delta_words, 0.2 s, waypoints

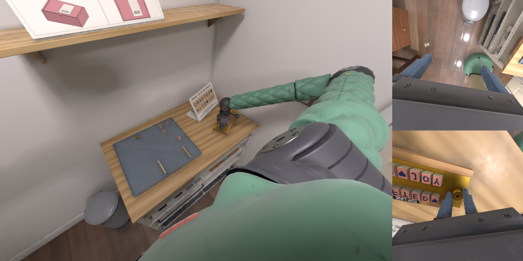R 186 733 655, 0 100 0, -2 0 -100, 23. L -685 499 -29, 0 100 0, 78 0 62, 110. Base. Head -38 49. Camera 783, 0 76 65, 100 0 0

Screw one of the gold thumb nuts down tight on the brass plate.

R right 0 tipaway 0 open 10 L right 0 tipaway 0 B500500500 E501500
